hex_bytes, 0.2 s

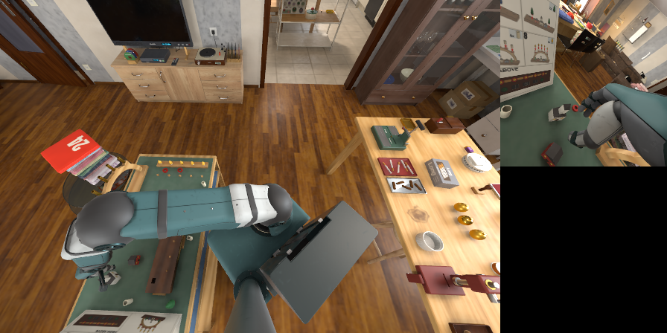R -579 782 -29, -2 100 -1, -97 -2 -23, 41, tips 15 19 124, 24 74 125, 6 75 125. Base. Camera 1711, 0 87 50, 100 0 0

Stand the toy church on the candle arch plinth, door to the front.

8689527FC8288027D293C800800800800800800800800800800800800
